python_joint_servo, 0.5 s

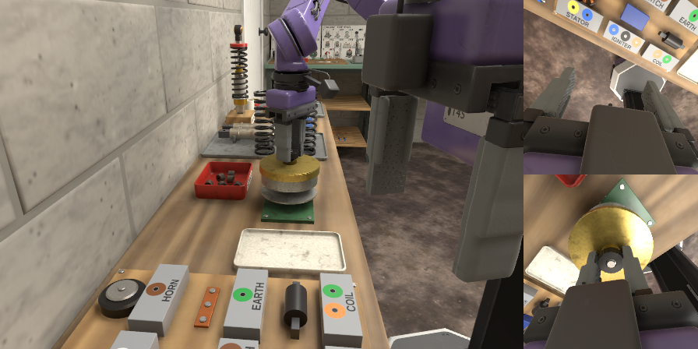R joints 140 36 45 120 -38 -76 132, 417 -143 115, 0 0 -100, -76 -65 0, 32. L joints 155 60 40 106 -23 -114 71, 452 329 240, 0 0 -100, 0 -100 0, 94. Torso joints 604. Base. Camera 592 517 352, -16 -91 -38, -98 18 -1
right.servo_j([2.446, 0.633, 0.779, 2.101, -0.657, -1.322, 2.299])
right.gripper.move(0.032)
left.servo_j([2.711, 1.050, 0.700, 1.847, -0.406, -1.998, 1.235])
left.gripper.move(0.094)
torso.move(0.604)
base.move(0.000, 0.000, 0.000)

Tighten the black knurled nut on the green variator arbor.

right.servo_j([2.484, 0.643, 0.791, 2.094, -0.603, -1.369, 2.288])
right.gripper.move(0.055)
left.servo_j([2.712, 1.052, 0.699, 1.849, -0.407, -1.998, 1.237])
